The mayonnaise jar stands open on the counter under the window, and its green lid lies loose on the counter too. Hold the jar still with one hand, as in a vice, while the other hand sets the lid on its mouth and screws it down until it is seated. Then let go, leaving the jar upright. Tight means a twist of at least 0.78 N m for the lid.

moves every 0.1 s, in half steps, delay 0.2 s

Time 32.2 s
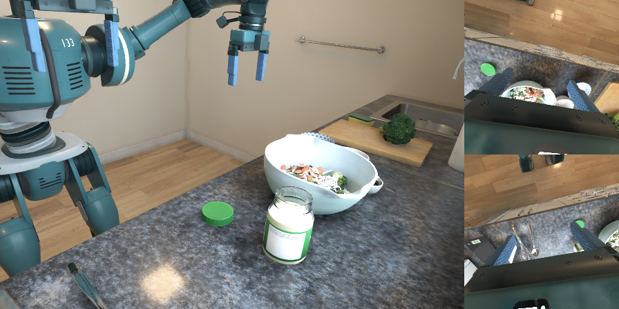C525 R439531379500600501562500578110e367488360 L510548459499600500562500578110e468498521

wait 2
L502498504498498501500
L501496508498494501500
L505494515496490500500
L504492520494486501500
L505490526491482500500e489502529
L507488530489480500500e486502532
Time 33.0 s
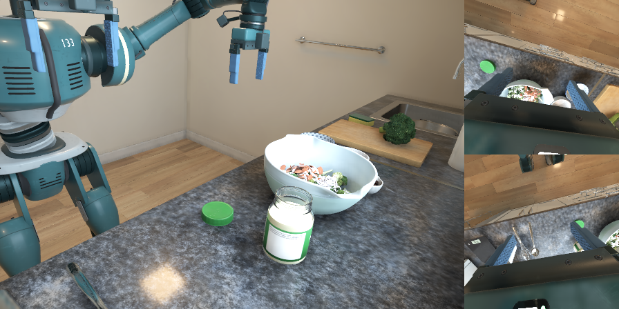C525 R439531379500600501562500578110e367488360 L511546462499600497556503582110e467499524

L506488534487476501500e486508537
L505488537485474505500e485514541
L504488540483472505500e483516547
L504490540481470506500e482522549
L502494540479466507500e482528549
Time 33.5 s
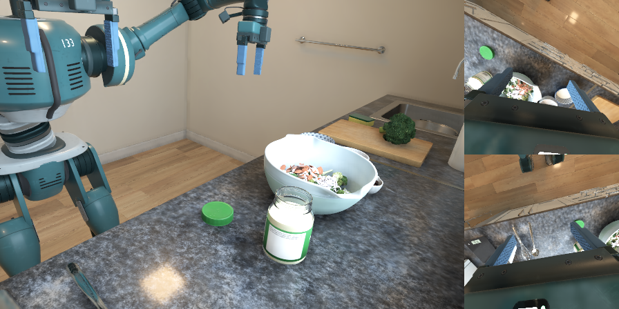C525 R439531379500600501562500578110e367488360 L512543471498599484536515592110e463501535

L502498539476466510500e481536552
L500500535473466514500e483540551
L498502529472466516500e484548548
L494506522471466519500e487556545
L492510512468468523500e489562540
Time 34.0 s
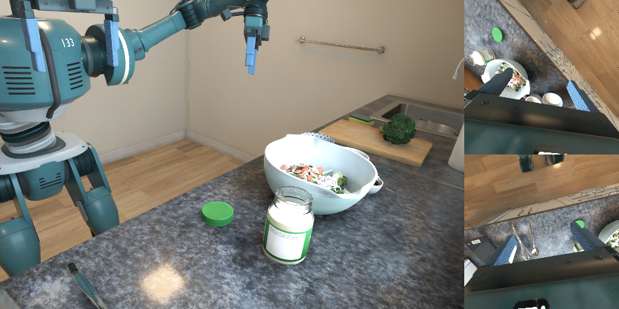C525 R439531379500600501562500578110e367488360 L512542480497593464508536593110e459509546

L490510502467472525500e495568533
L487510490466476528500e501572523
L485508476465480530500e505572515
L481506462465482535500e511576506
L478500451466488537500e521578493
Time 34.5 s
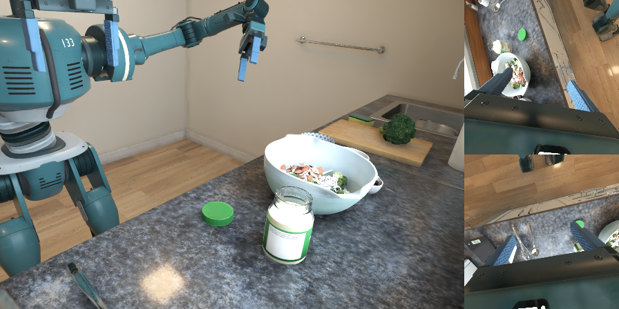C525 R439531379500600501562500578110e367488360 L509545479489575434471561574110e458530556

L475494439468494538500e527578482
L476490425468498538500e531572471
L482488410468500538500e536566458
L493492394468500538500e543562444
L506494379470500537500e547552432
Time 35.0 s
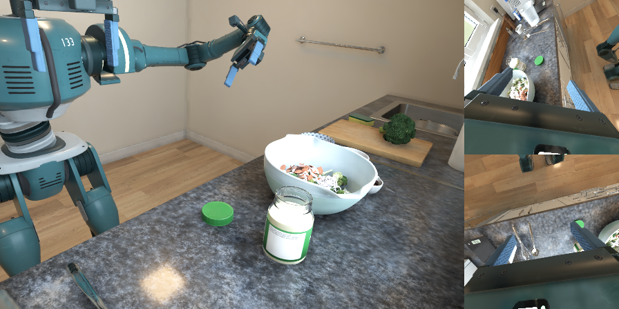C525 R439531379500600501562500578110e367488360 L504543462473546416444564553110e465549550

L513500374475500533500e546538425
L508504368480500529500e542524425
L500512365489500525500e541514419
L490522367500504520500e540504411
L479534367512510512500e538490403
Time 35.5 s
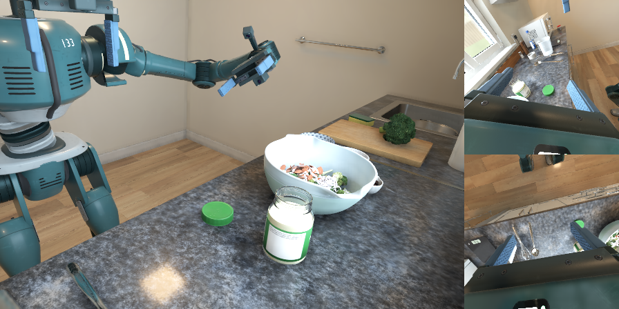C525 R439531379500600500562500578110e367488360 L504543428462519409427554542110e477558529

L470544376523514503500e533476401
L462548383531514495500e529466396
L459546391535514489500e519458398
L459542402537512484500e511444401
L466538417536508478500e504440409
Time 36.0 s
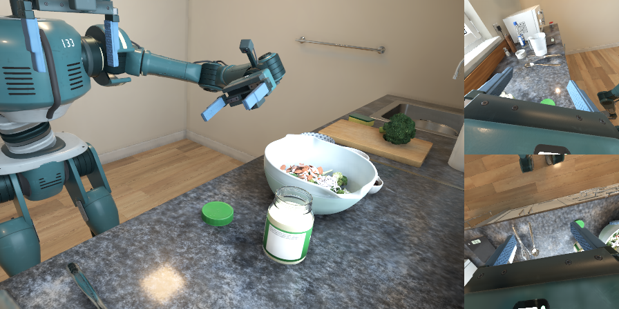C525 R439531379500600500562500578110e367488360 L496552398451533419431542559110e484554508

Re502500499 L473532429534504474500e496434417
L483524440533502470500e489430424
L493516453533500466500e482428429
L503510466534498463500e476428434
L514502483540496461500e468426436
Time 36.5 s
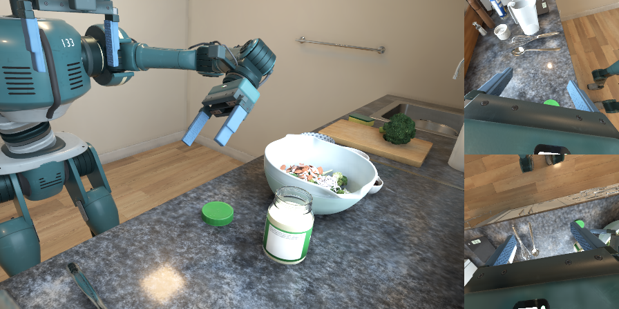C525 R439531379500600500562500578110e367488360 L488561377460570440445534576110e483534479

L526496508546492465500
L528490529546490471500
L526488543542488477500
L522486545537488484500
L518484542532488488500e483484481
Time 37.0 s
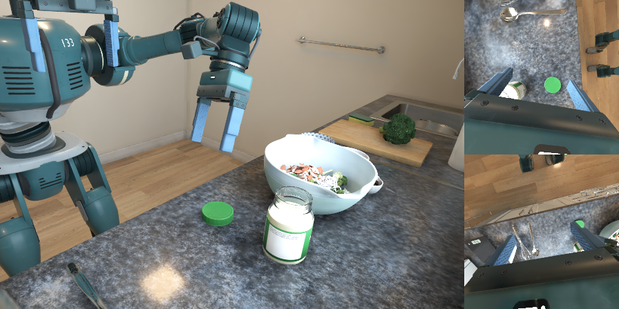C525 R439531379500600501562500578110e367488360 L494560380487595472448518583110e475519466

L512484536526490491500e488490483
L510486533523492492500e489490485
L508486529519492494500e491490489
L505488522515492495500e490494493
L505490515511494495500
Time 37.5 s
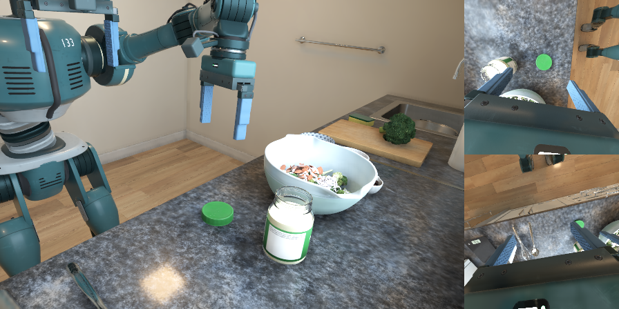C525 R439531379500600501562500578110e367488360 L497556390497600494441503581110e472515462

L503494512507496497500
L501496506504498498500
hold
hold
L500502500
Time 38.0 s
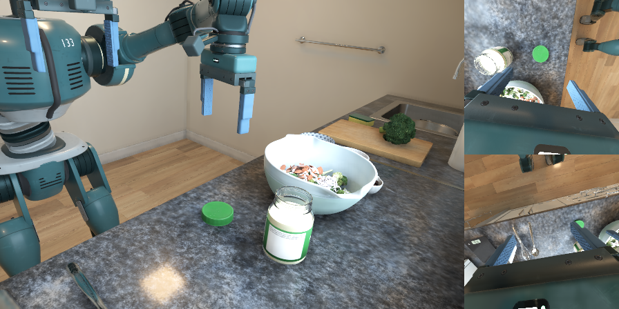C525 R439531379500600501562500578110e367488360 L498554392500600500439500579110e471514461

R500506500e500506500 L500508500e500508500
R500520500e500520500 L500520500e499522498
R500534500e500534500 L500534500e499536498
R500546500e499544498 L500548500e500544500
R500556500e500548496 L500556500e503548503
R500554500e500546496 L500552500e503548503
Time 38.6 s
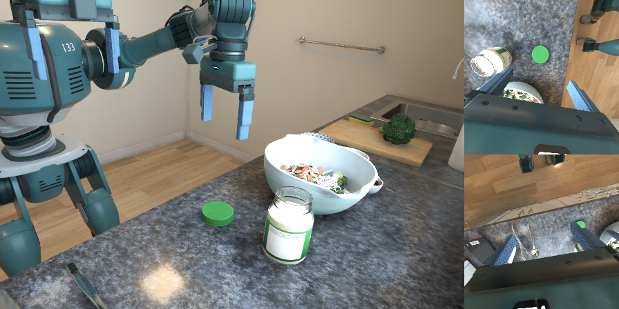C525 R439536379500600501562500578110e367494360 L498560392500600500439500579110e471521461

R500546500e500542500 L502544499e502544499
R500540500e501542502 L500540500e500542500
R500540500e501542502 L500542500e500542500
R500544500e500544500 L500544500e500542500
R500542500e500542500 L500542500e500542500
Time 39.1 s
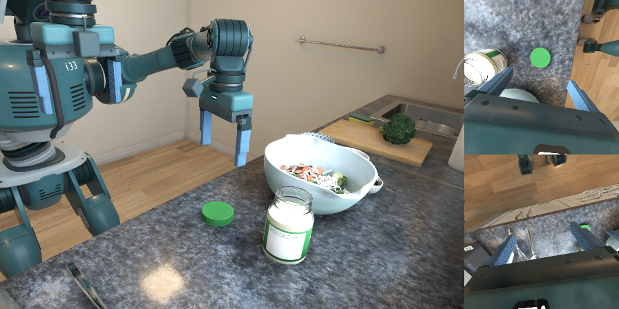C525 R439548379500600501562500578110e367504360 L498572392500600500439500579110e472531461

R500540500e500540500 L500538500e500540500
R500538500e501540502 L500538500e499540498
R500528500e500538504 L500528500e496536495
R500514500e500524504 L500514500e496522495
hold
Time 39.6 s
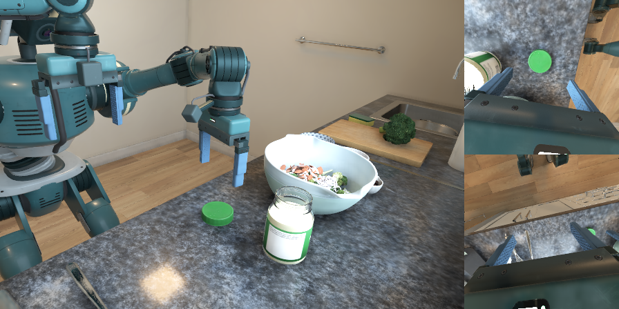C525 R439560379500600501562500578110e367517360 L498584392500600500439500579110e471544461

hold
hold
hold
R512506501507508497500 L500504500500498500500
R521510504515518494500 L500504500500496500500
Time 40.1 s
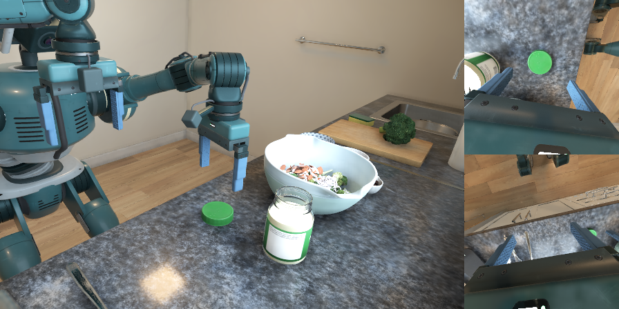C525 R439561379500600501562500578110e367518360 L498584392500600500439500579110e471544461

R530514504518524492500 L500506500500494500500
R535514504521528489500 L500506500500494500500
R537516504523528488500 L500508500500494500500
R537516504523530488500 L500508500500494500500
R537516504523530488500 L500508500500494500500
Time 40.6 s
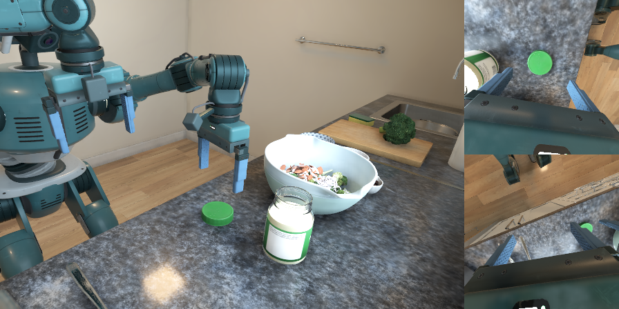C525 R446564380509599514575484564110e368522357 L498586392500600500435500576110e471545461

R537514506523530488500 L501506502500494500500
R537514506524528490500e499514487 L500506500500494500500
R537512504522526490500 L500506500500494500500
R522508501514518492500 L500506500500494500500
R508504499 L500508500500494500500
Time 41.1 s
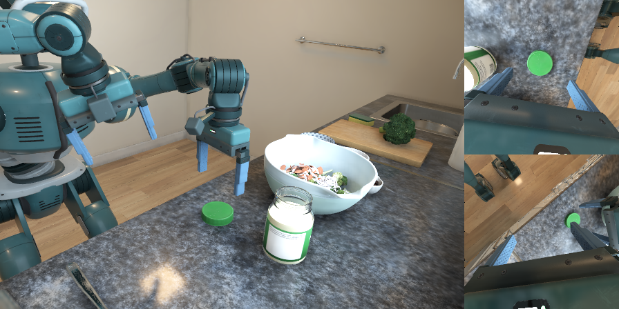C525 R455567381524592531586465537110e368526353 L498588392500600500431500573110e472546462

R500500500 L500508500500494500500
L500508500500494500500
L500506500500494500500
L500504500500494500500
L500502500
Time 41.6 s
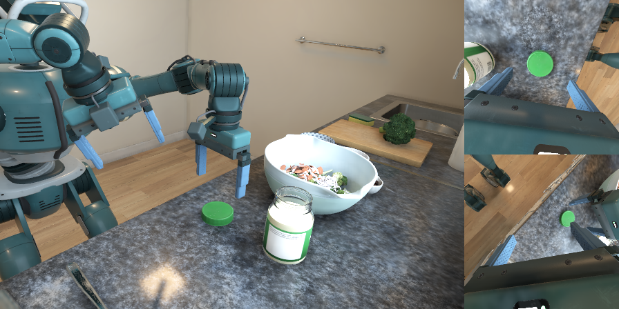C525 R457568381528590533587462530110e368527352 L498589392500600500427500569110e473546462

hold
hold
R511504500507508497500 L500528496500500500486
R520508500513514494500 L501556493
R515508500509512496500 L501570493
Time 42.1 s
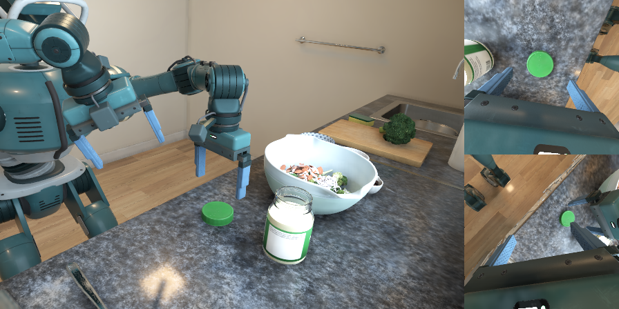C525 R457568381529590533587461530110e368527352 L498590392500600500426500567110e473547462

L501564493
L500548496e505516496
L500532496500500500460
L499516498500500500460
L500508500500500500460
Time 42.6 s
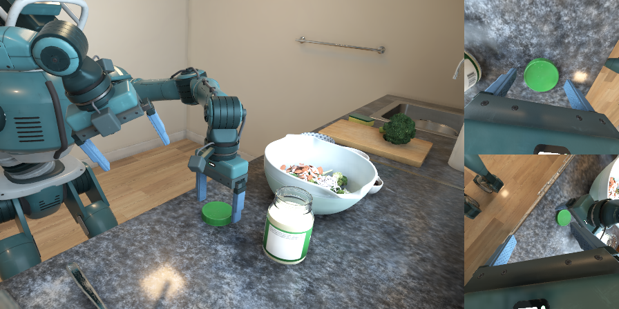C525 R460569381533587536588458522110e367528351 L498606390500600500426500567092e475553462

L500502500500500500460
L500500500500500500460
L500500500500500500490
L500500500500500500490
L500500500500500500490
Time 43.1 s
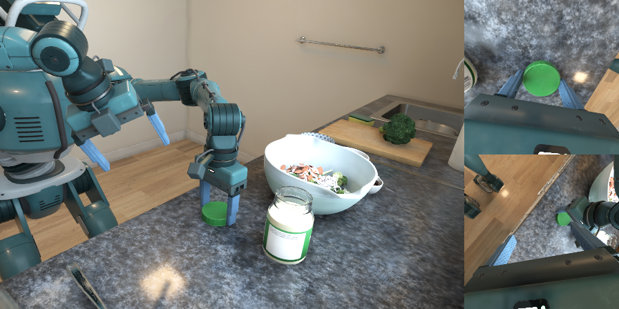C525 R460569381533587536588458522110e367528351 L498607390500600500426500567070e475554462

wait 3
L500470500
L499438503
L495412504
R503500501502502499500 L495402504
R512504501507508497500 L496398506
R520510500513516494500 L499398513
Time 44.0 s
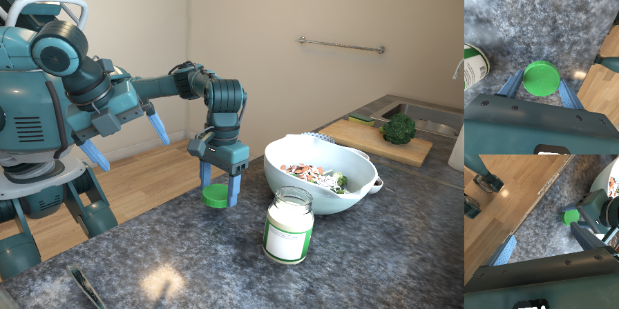C525 R460569381534587536588457521110e368528351 L498591391500600500426500567070e472547461

R530512500518524492500 L508406529e479454503
R536514502521528489500 L517422545
R538514501523528488500 L527450558
R538514501523528488500 L528478560
R537514499524528490500 L519496538
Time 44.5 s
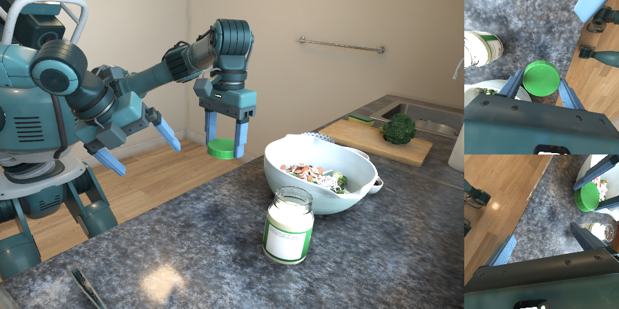C525 R468572381548578541586449495110e367532348 L501569400500600500426500567070e469537464

R537516499522528490500 L506500513
R536514497521528489500e501504497
R537514499523530488500
R537512499523530488500
R536514497522528490500
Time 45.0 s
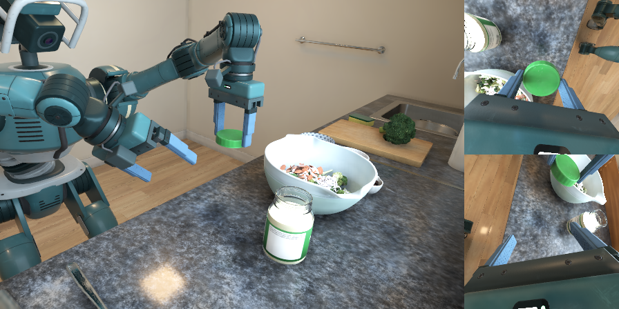C525 R478576381566563541575446463110e368535346 L503568404500600500426500567070e471537468

R536514497521528489500
R536512497521528489500
R535512496523530488500
R535512496523530488500
R533512496521528489500
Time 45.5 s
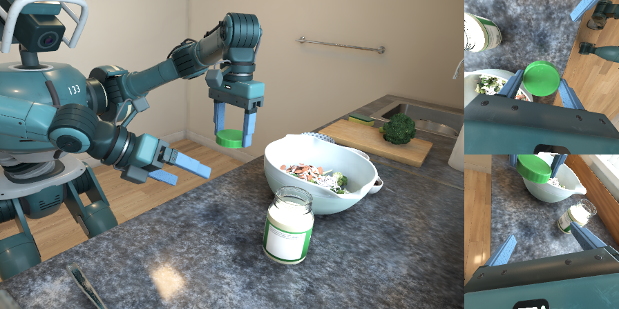C525 R487580380581548532556450434110e371535348 L503568404500600500426500567070e471537468

R534512494521528489500
R535514491524528490500
R534514492524528490500
R534514492521530489500
R534512492521530489500
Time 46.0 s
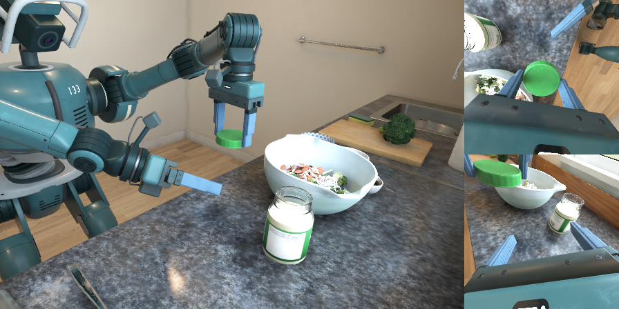C525 R496583379592534519532462413110e379533355 L503568404500600500426500567070e471537468

R534512492521530489500e538508532
R533514490521528489500e534524518
R534514487521528489500e533534510
R532514488524528490500e531542502
R532514488524528490500e530550498
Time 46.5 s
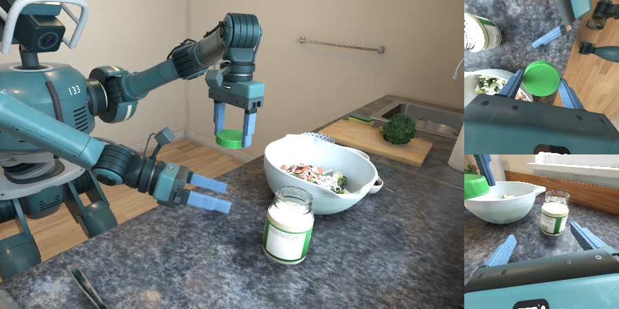C525 R505587376597522498503479402110e389536362 L503568404500600500426500567070e471537468

R529514487521528489500e530556498
R527512488519526489500e529548507
R522510490516522493500e523532512
R511506495509512496500e513516510
hold
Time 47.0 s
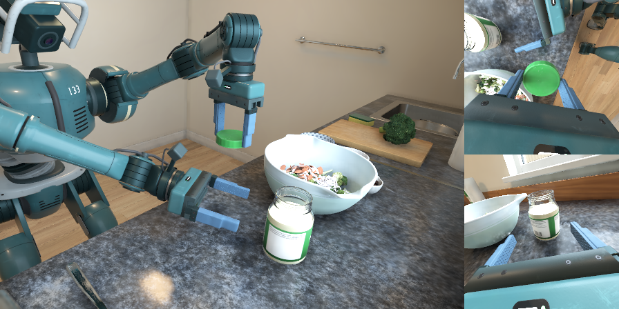C525 R513590373596516478478499402110e396548363 L503568404500600500426500567070e471537468

hold
hold
R525502493
R551506487e528538518
R569512483e536558528 L503500501
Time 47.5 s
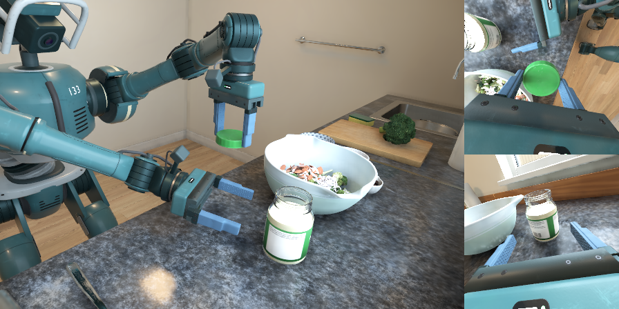C525 R515591372596516477477500403110e398550364 L503568404500600500426500567070e471537468

R576512480e541564543
R575510482e542568556 L500500500
R567508484e541574565
R548510485e532566564
R531506491500500500460e525546561
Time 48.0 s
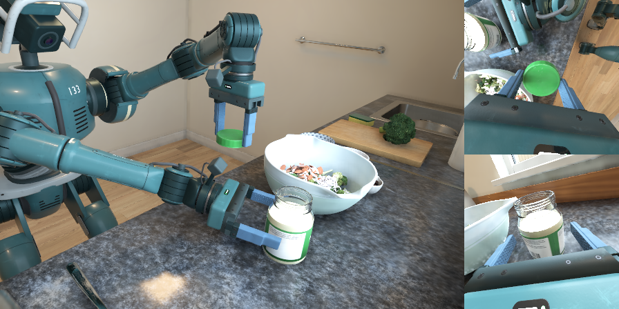C525 R534593367596516477477500403110e408566376 L503568404500600500426500567070e471537468

R516498497499500498460e515528539
R507496501499500498460e506516519
R502502499500500500460
R500500500500500500460
R501500502500500500490
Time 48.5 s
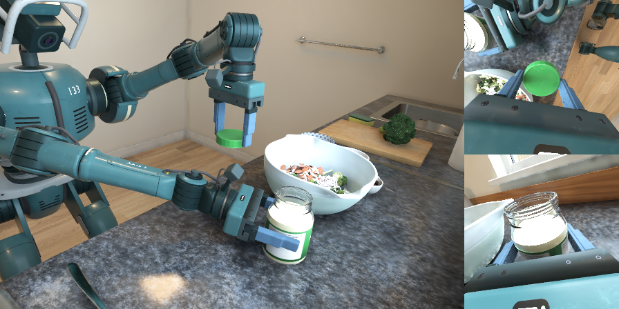C525 R538594366596516477477500403083e411574385 L503568404500600500426500567070e471537468

R501500502500500500490
R501500502500500500490
hold
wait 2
R488492512
R473482523
